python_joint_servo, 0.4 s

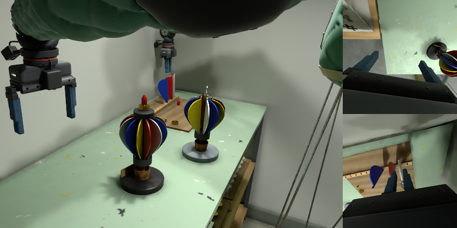R joints 82 27 -114 43 106 -69 0, 1011 -374 180, -7 -1 -100, 25 -97 0, 17. L joints -4 81 -8 112 77 -81 23, 579 621 291, 0 0 -100, 0 -100 0, 110. Torso joints 930. Base. Camera 14 948 547, 55 -76 -35, -80 -60 6
right.servo_j([1.423, 0.467, -1.985, 0.753, 1.847, -1.208, 0.000])
right.gripper.move(0.017)
left.servo_j([-0.074, 1.416, -0.148, 1.946, 1.342, -1.418, 0.394])
left.gripper.move(0.110)
torso.move(0.930)
base.move(0.000, 0.000, 0.000)

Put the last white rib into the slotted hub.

right.servo_j([1.391, 0.453, -1.974, 0.722, 1.839, -1.193, -0.011])
left.servo_j([-0.069, 1.412, -0.151, 1.944, 1.340, -1.422, 0.393])
